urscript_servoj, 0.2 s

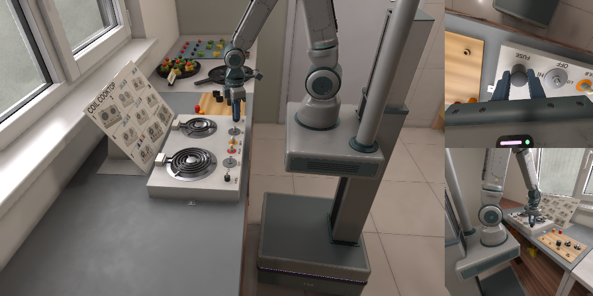R joints 10 10 15 141 -6 29 -14, 363 20 90, -1 0 -100, -40 91 0, 28. Torso joints 483. Base. Camera 214 989 668, 17 -78 -60, -98 -18 -4
servoj([0.1800, 0.1785, 0.2655, 2.4644, -0.1035, 0.5137, -0.2443])
rq_move(190)
set_torso([0.483])
set_base([0.000, 0.000, 0.0000])

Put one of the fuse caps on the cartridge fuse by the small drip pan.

servoj([0.0976, 0.1737, 0.1757, 2.4667, -0.0637, 0.5037, 0.2036])
rq_move(199)
set_base([0.000, 0.000, -0.0003])
